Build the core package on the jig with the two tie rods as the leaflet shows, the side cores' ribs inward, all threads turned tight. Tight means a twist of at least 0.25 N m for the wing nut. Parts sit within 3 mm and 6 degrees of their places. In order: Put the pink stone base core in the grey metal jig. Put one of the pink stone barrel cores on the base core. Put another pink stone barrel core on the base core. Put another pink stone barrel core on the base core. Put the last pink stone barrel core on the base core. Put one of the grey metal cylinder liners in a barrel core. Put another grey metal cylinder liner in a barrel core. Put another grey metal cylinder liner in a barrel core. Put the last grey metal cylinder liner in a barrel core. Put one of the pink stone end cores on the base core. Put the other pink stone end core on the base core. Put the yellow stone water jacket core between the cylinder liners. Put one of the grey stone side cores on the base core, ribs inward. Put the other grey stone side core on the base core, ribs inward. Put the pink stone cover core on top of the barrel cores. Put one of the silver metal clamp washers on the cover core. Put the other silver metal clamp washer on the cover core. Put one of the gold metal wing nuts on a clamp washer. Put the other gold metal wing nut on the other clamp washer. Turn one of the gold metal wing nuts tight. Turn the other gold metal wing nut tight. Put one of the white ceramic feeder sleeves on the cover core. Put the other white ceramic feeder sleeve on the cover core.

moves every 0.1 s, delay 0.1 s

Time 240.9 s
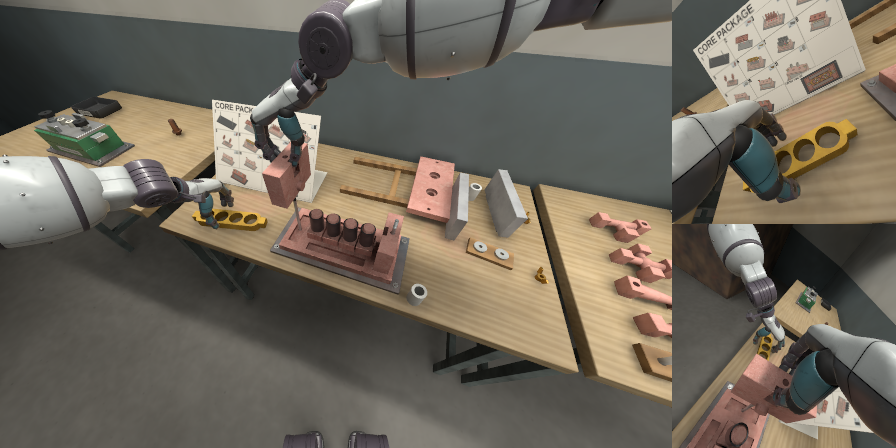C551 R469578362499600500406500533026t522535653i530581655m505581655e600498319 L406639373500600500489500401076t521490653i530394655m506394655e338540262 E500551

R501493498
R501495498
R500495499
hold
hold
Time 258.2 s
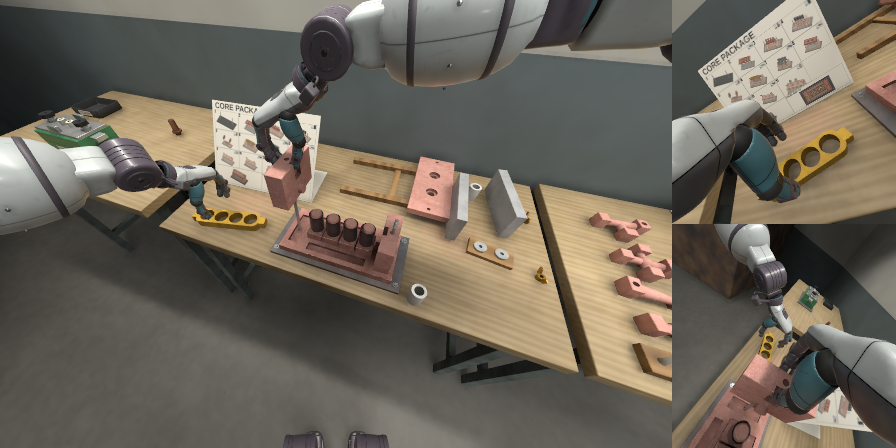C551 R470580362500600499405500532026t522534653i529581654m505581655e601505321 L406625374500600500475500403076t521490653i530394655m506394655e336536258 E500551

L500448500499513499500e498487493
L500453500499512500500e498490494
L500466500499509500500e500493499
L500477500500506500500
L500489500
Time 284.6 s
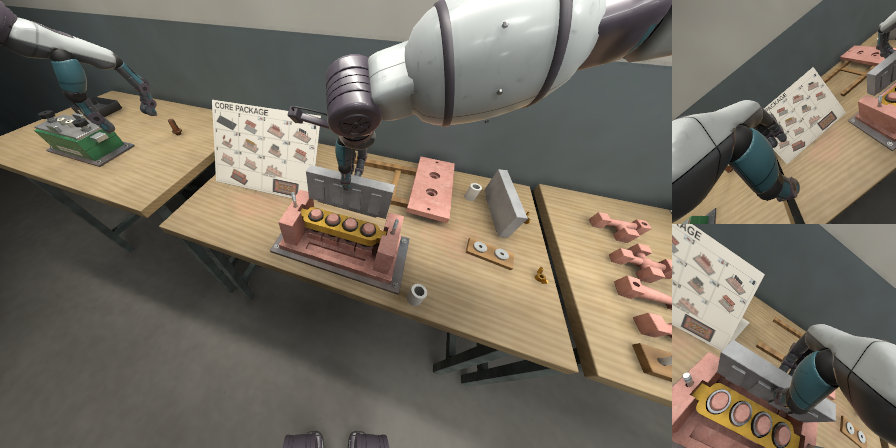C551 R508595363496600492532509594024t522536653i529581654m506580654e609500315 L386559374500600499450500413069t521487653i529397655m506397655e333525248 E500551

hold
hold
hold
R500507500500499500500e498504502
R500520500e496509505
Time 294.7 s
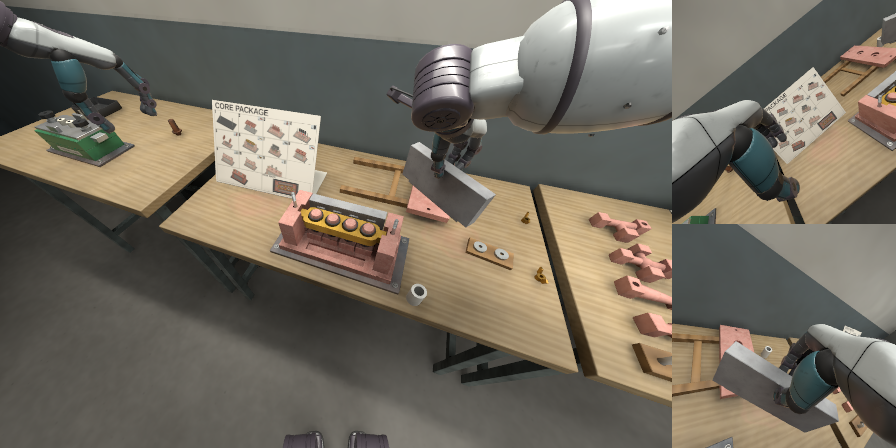C551 R563583360512599508582485555024t522536653i529580655m506580655e635502296 L386559374500600499450500413069t521487653i529397655m506397655e333524248 E500551

R443478481499484501500e473482515
R442479480499484500500e471481516
R442484480499484500500e467485518
R442488480500484501500e465487518
R442494480500484501500t502529490e463489519
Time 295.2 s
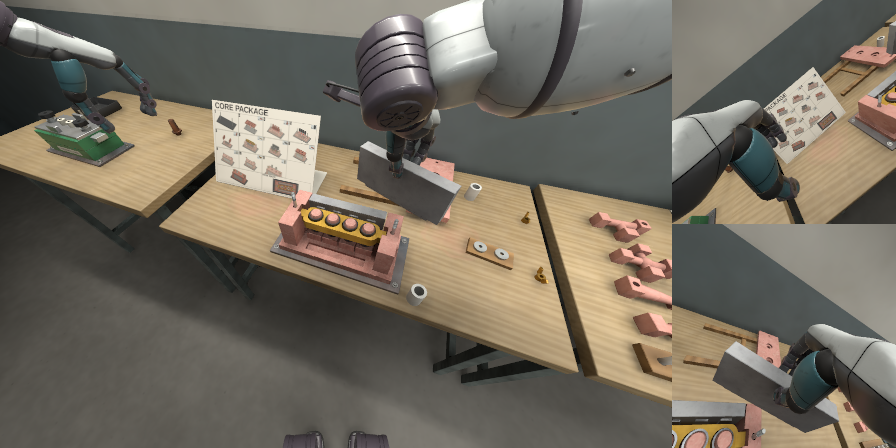C551 R534575350509599511563486576024t522536653i529580655m506580655e620493305 L386559374500600499450499413069t521487653i529397655m506397655e333524248 E500551

R442500480500484501500e460492520
R446514482499485500500e459501523
R452526484499486500500e460510524
R462530487500489501500e465514521
R472526490500492501500e474515517
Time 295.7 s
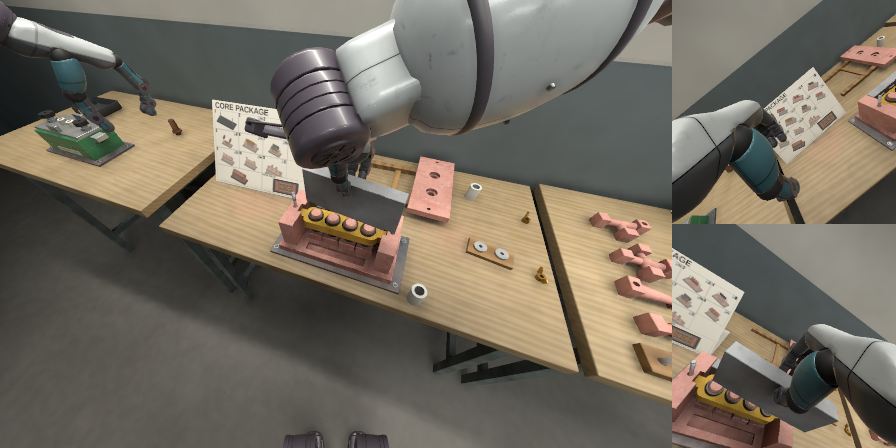C551 R506580340506599512540486591024t521536653i529580655m506580655e599492317 L386559374500600499450500413069t521487653i529397655m506397655e334524248 E500551

R485518494500495501500e485512510
R495509497e495506504
R500502499e499501500
R501499499e500499499
Re501498499
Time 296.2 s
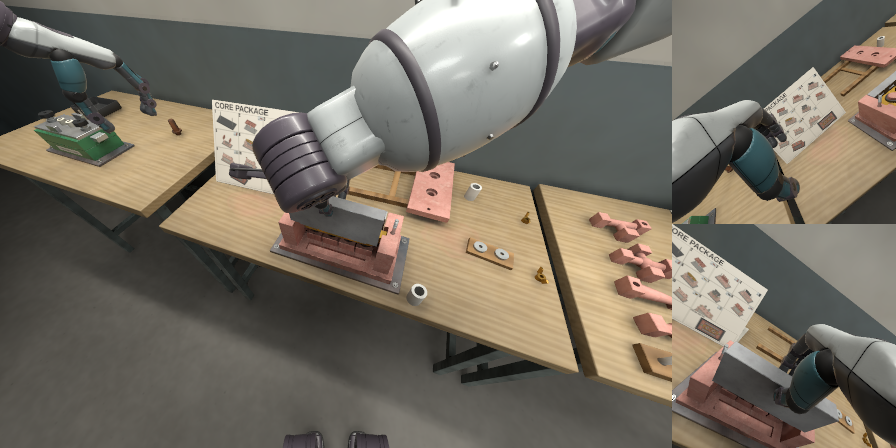C551 R498590337504599513533486593024t521536653i529580655m506580655e591497322 L386559374500600499450500413069t521487653i529397655m506397655e333524248 E500551

R500497500
hold
R500497499
hold
hold
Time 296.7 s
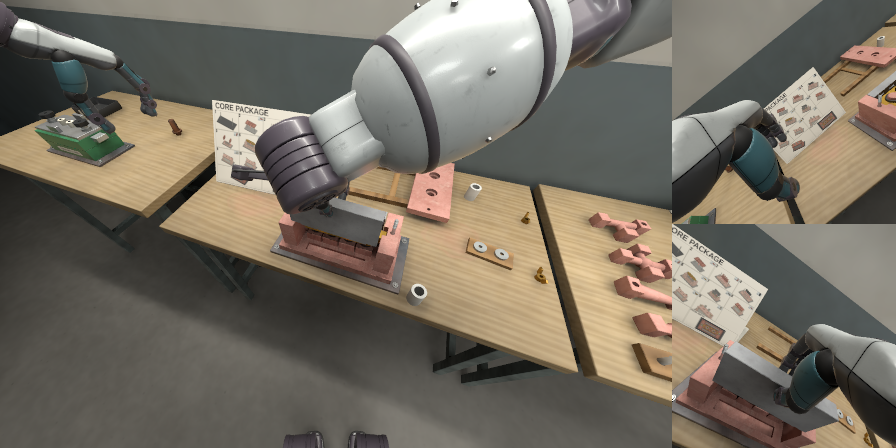C551 R498591338504599513533487593024t521536653i529580655m506580655e591498322 L386559374500600499450500413069t521487653i529397655m506397655e333524248 E500551

hold
hold
R500495498
hold
R500495498
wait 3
R500498499499500499500
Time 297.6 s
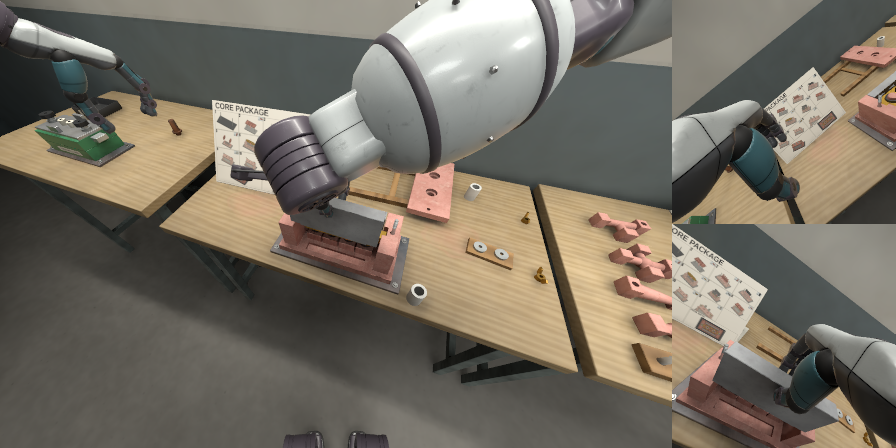C551 R498591337504599513533487593024t521536653i529580655m506580655e591498322 L386559374500600499450500413069t521487653i529397655m506397655e333524248 E500551

R501500499499499499500
R501501499499499499500
R500501499
R500501499 L500499499
R500501499
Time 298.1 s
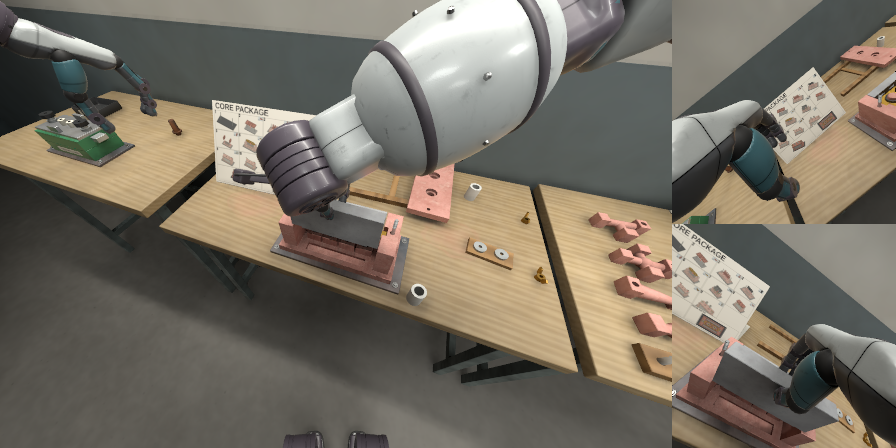C551 R498593337505599511532488594024t521536653i529580655m506580655e591499323 L386559374500600499450500413069t521487653i529397655m506397655e333524248 E500551

R500501499
R500500499
R500498499
hold
hold
R499507499e497502502
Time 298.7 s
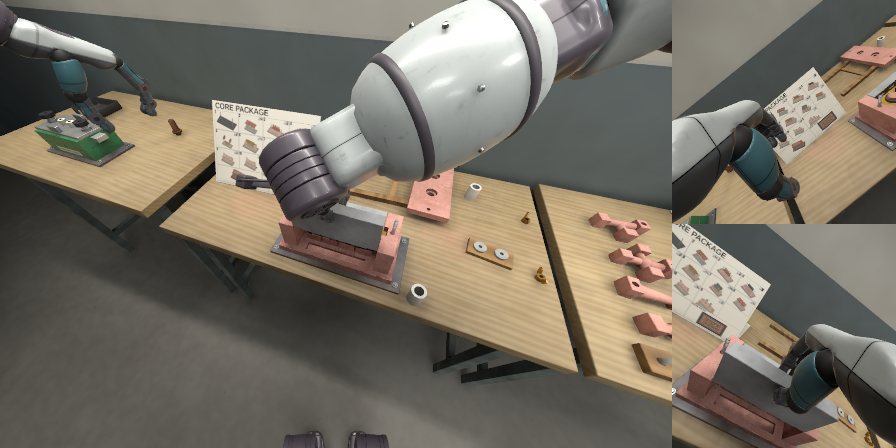C551 R498595337505599511532488594024t521536653i529580655m506580655e591500323 L386559374500600499450500413069t521487653i529397655m506397655e333524248 E500551

R500521499e495511506
R500537500500499500500e491525511 Le501499500
R500543500e490530511
R500541499e490527510
R500529499t501529490e492520507 Le500500500
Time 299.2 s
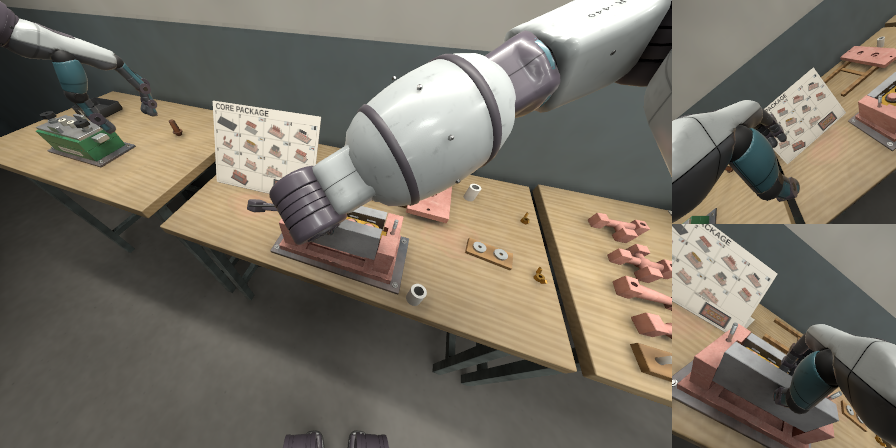C551 R498611337505599511531488594024t521536653i529580655m506580655e588510327 L386559374500600500450500413069t521487653i529397655m506397655e333525248 E500551

R500515499e495512504 Le500497500
R500507499e497506502 Le500496500
R501504498e498503501 Le500499501
R500501499e499500500
Re499500500 Le500498499
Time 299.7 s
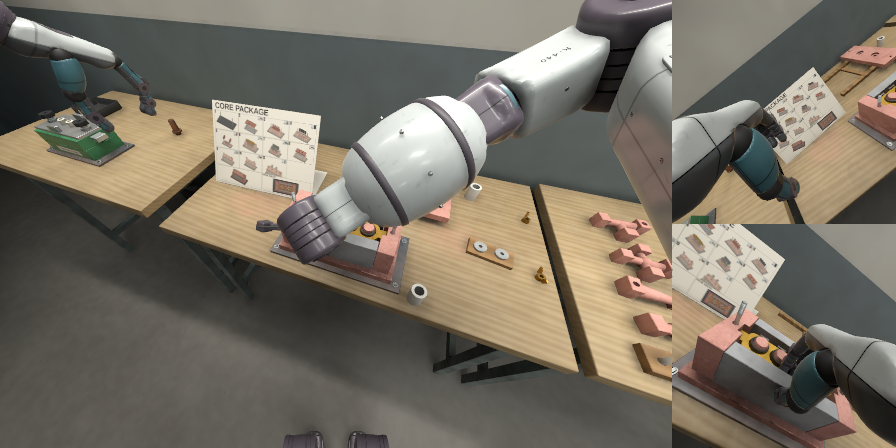C551 R498621337504599512532488594024t521536653i529580655m506580655e585517330 L386559374500600499450500413069t521487653i529397655m506397655e333524248 E500551

hold
hold
hold
R500501500t501522493i500486495m500493497
Rt500508498i500495499m500498499
Rt500499500i500501500m500501500
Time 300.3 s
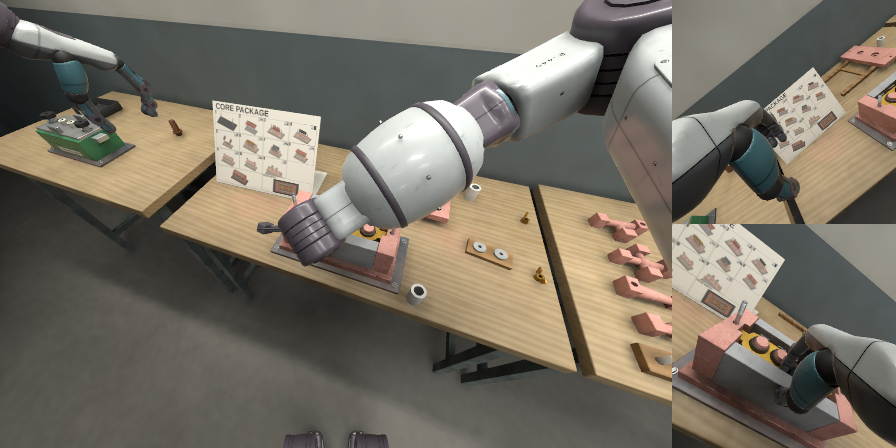C551 R498622338504599512532487594024t521535653i529580654m505580654e585518330 L386560374500600500450500413069t521487653i529397655m506397655e333524248 E500551

hold
Ri500501500m500501500
R501500500t500500499i500501500m500501500
R501498500t500498500i500504500m500503500
R500495500t500495500i500507500m500506500
R500488500i500507500m500504500e502488498
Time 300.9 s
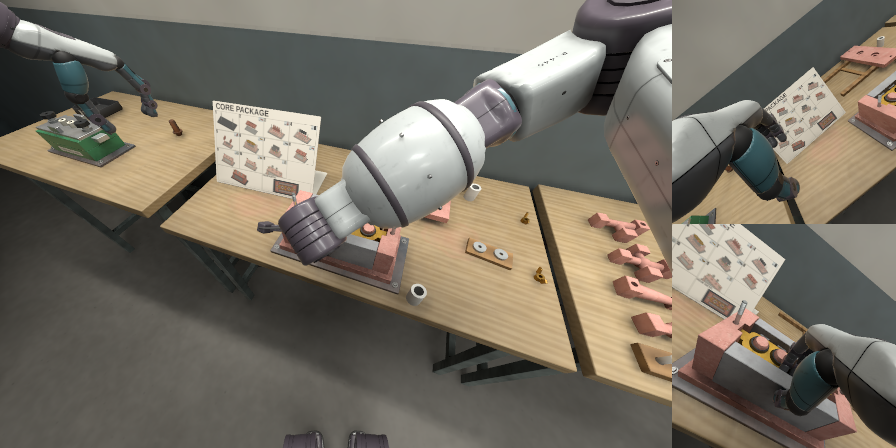C551 R498621337505599511531488594031t521532653i529583654m505584655e585518330 L386560374500600499450500413069t521487653i529397655m506397655e334524248 E500551

R500481500t501498500i500503500
R499479499i500499500m501499500
R499480500
R500490500500500500500
hold
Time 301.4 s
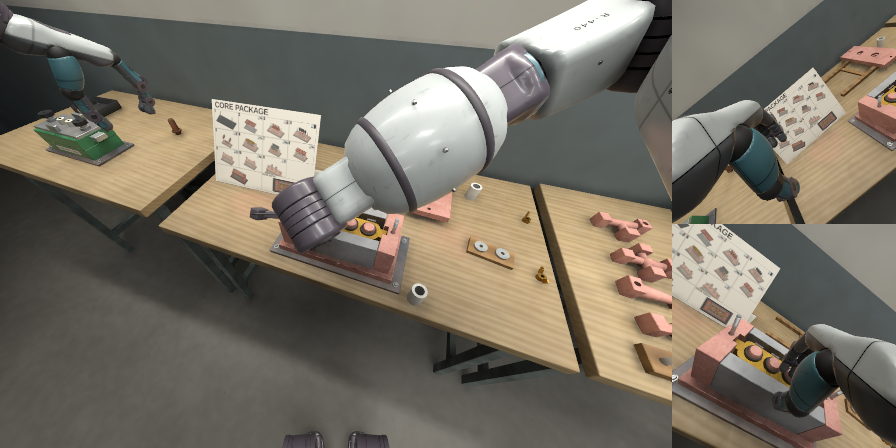C551 R498611337504599512531488594037t521529653i529587655m506586655e587510328 L386558374500600500450500413069t521487653i529397655m506397655e334524248 E500551

hold
hold
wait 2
R500501501
R500501501
hold
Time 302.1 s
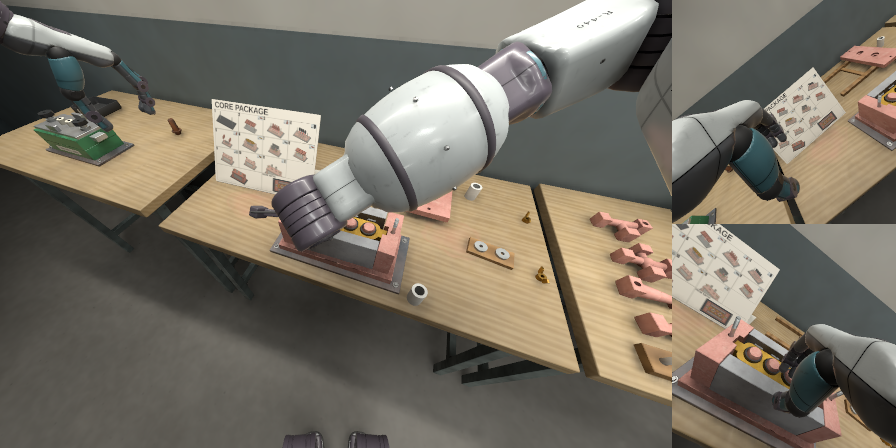C551 R498611337504599512531488594037t521529653i529586655m506586655e587510328 L386558374500600500450500413069t521487653i529397655m506397655e333524248 E500551

hold
Rt500498501i501504501m500501500
Rt499481502i501523499m499513500
Rt498457497i500544492m499537496
Rt499440484i500559481m500556487
Rt500448477i500549477m500557478
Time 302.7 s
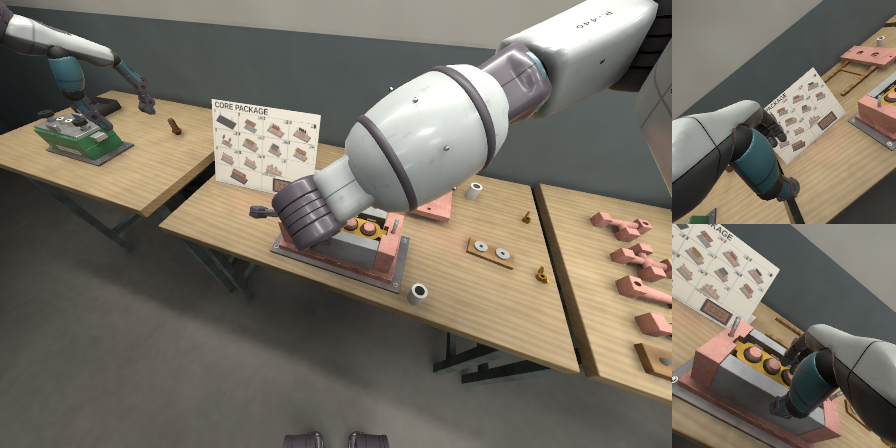C551 R498611337504599512531488594076t520510655i530610653m505602654e587510327 L386558374500600500450500413069t521487653i529397655m506397655e334524248 E500551

Rt500470481
Rt501487488i500511492
Rm500506496
hold
R505497503500498500500t500506507i500497503m500496504
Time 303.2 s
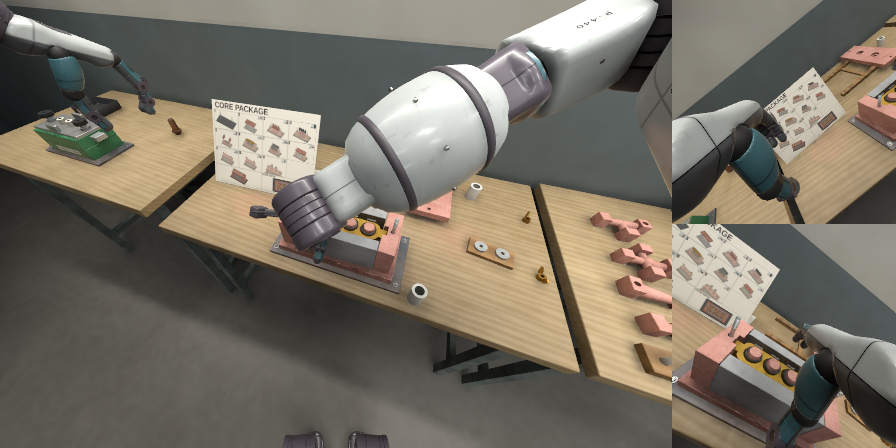C551 R498611337504599512531487594119t521456631i530659631m505659633e587510327 L386558374500600500450500413069t521487653i529397655m506397655e334524248 E500551

R512493509500495500500t500511510i500493507m500492508e521490491
R524486518499490500500i500491509e543482479 Le499498499
R536480528498484501500i500495505m500495505e565478465
R545479532497480501500i500495504m500496503e578486454
R546470537499479501500t500501500i500497501m500497501e580484446
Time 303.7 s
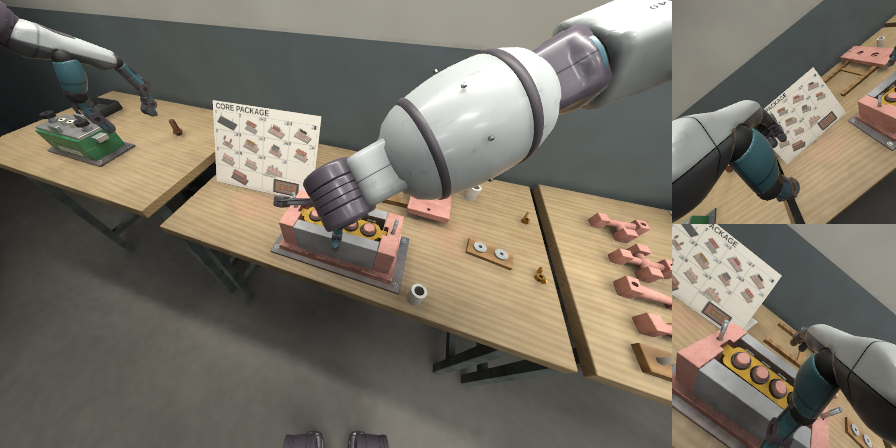C551 R507607345503599510517489598119t521466640i530651639m505652640e604505320 L386560374500600499450499413069t521487653i529397655m506397655e334524248 E500551

R547474536498479501500t500496497i500498501m500498501e571493445
R547478536498479501500t500501500i500499501
R547487538498479501500t500502501i500497501m500498500e557517452
R547502538498478501500t500499500i500500501m500500501e547533462
R548517538498478501500t500500501i500501500m500501500e536535471
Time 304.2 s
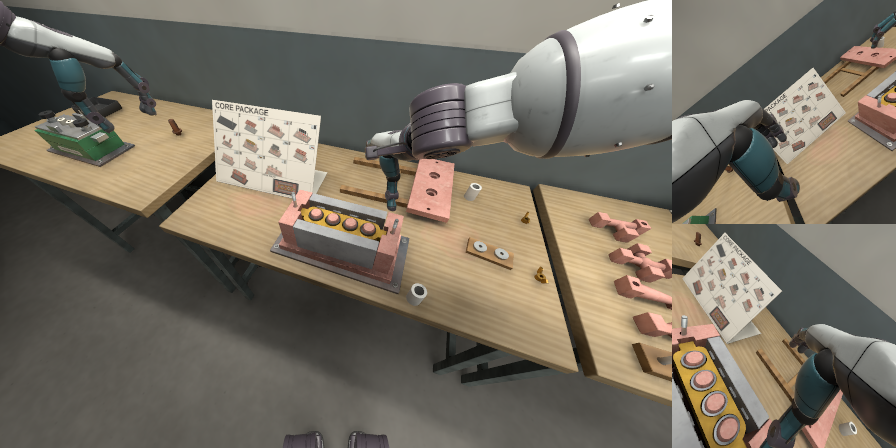C551 R531595364500600508479492597119t522467640i530648641m505648642e638503294 L386559374500600500450500413069t521487653i529397655m506397655e334524248 E500551

R548525538499479500500t500503502i500497502m500498501e522524481
R543527535499481500500t500499500i499500500m501500500
R537524530499484501500t500500499i500501499
R533522527499486500500t500499499i500502499m500501500
R532521526500486500500e503523503
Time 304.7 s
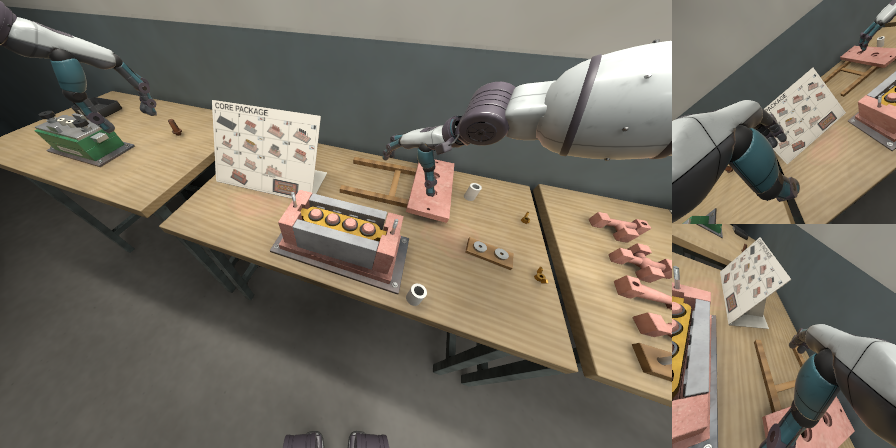C551 R553606382498600504445496584119t522467641i530647642m506648642e648514286 L386559374500600500450500413069t521487653i529397655m506397655e333524248 E500551

R531521525500485500500e504532503
R533523525499485499500e501535506
R534524528499484499500e496534511
R536523531499483499500
R539528531499482499500
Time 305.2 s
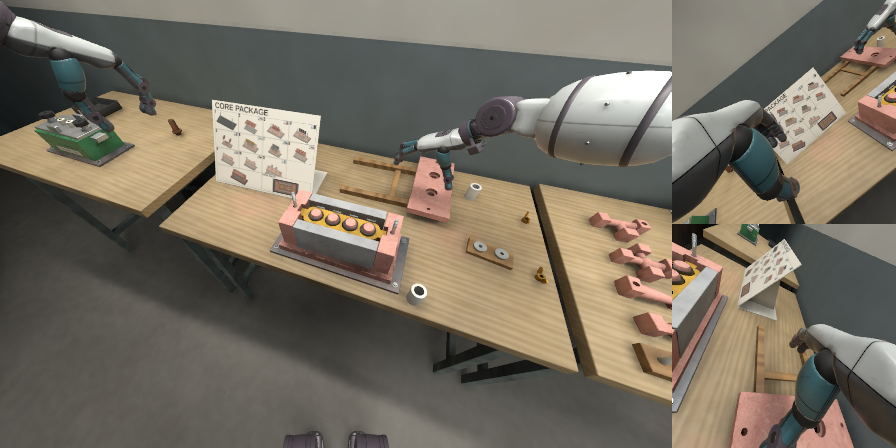C551 R570618396498600502425497566119t522467641i530648641m506649642e649529289 L386558374500600500450500413069t521487653i529397655m506397655e333524248 E500551

R541528533500481499500
R538527531500482498500
R531525526500485498500e473523527
R520520518500490498500e477514522
R508515508
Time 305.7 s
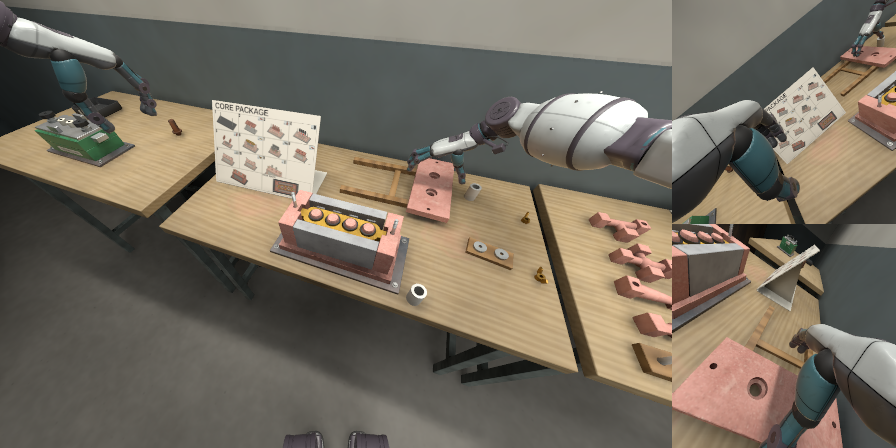C551 R590632412499600500408499539119t522467641i530648641m506649642e638547301 L386559374500600500450500413069t521487653i529397655m506397655e333524248 E500551

R501509501
hold
hold
hold
R500501500
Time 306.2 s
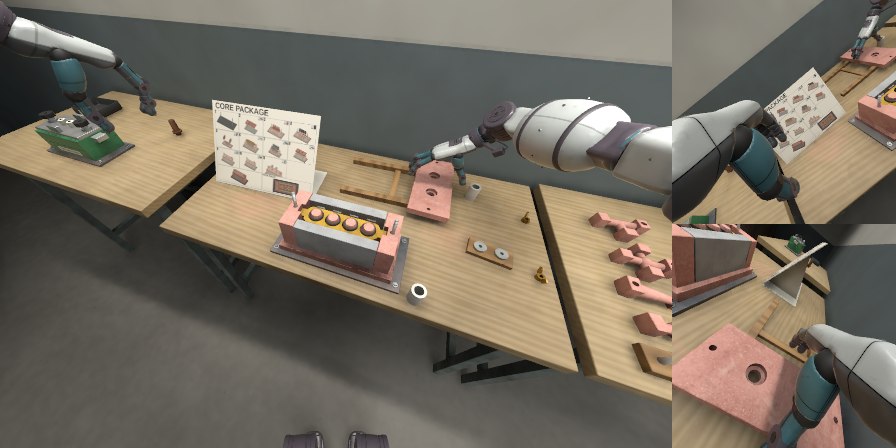C551 R592636414500600500406500535119t522467641i530648641m506649642e635549304 L386559374500600500450500413069t521487653i529397655m506397655e333524248 E500551

R501505501
R501510501
R501518500
R501523500t500502501i500498501m500498501
R500520500t500505503i500495504m500495504
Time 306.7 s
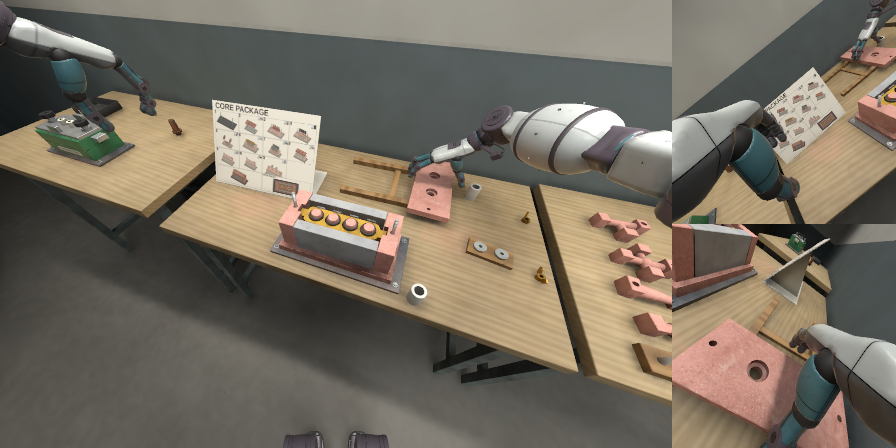C551 R593640414500600500406500535119t522467641i530648641m506649642e634552304 L386559374500600500450500413069t521487653i529397655m506397655e334524248 E500551

R500512501t500505503
R500505500i500496503m500495503
Ri500495504m500495504
Rt500502501i500495504m500495504
Rt500502501i500494503m500495503
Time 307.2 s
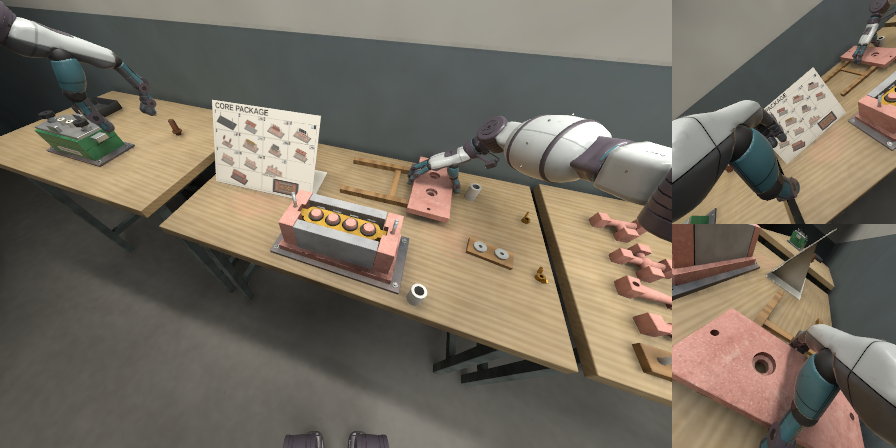C551 R593647414500600500406500535119t522473644i530642646m506642647e633555305 L386559374500600500450500413069t521487653i529397655m506397655e334524248 E500551

Rt500504502i500498500m500494503
Rt500504502m500495503
Rt500503502m500501500
Rt500503502i500501500m500501499
Rt500503503
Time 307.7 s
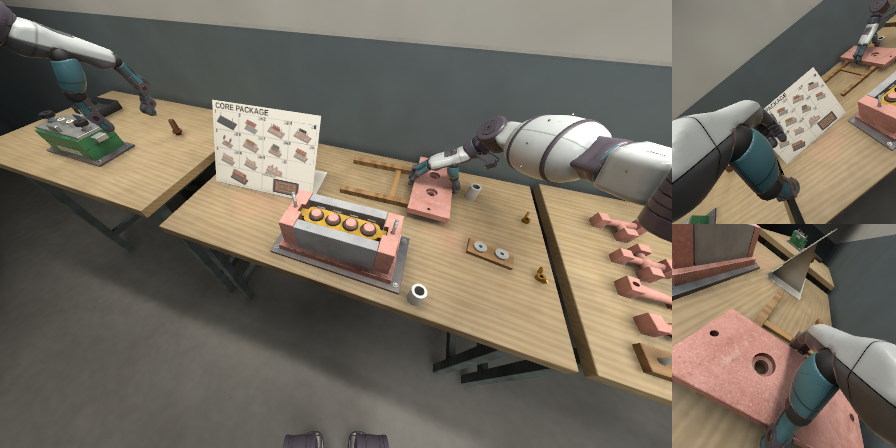C551 R593646414500600500406500535119t521477647i530640647m506637652e633555305 L386559374500600500450500413069t521487653i529397655m506397655e334524248 E500551

Rt500504503
Rt500504501i500496502m500497501
Rt500515503i500489504m500492501
Rt500525505i500482506m500488502
Rt500528505i500480506m500487502
